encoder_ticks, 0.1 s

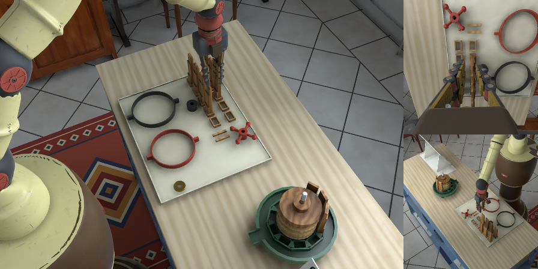R joints -8 36 22 77 -1 45 113, 689 83 201, 0 -1 -100, -97 23 0, 22. Torso joints 382. Base. Camera 127 -645 1163, 34 48 -81, 78 -62 -5
1957,2452,2298,2926,2032,2566,3329,22,382,0,0,2048

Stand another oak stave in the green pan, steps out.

1937,2468,2300,2914,2043,2558,3353,22,382,0,0,2048
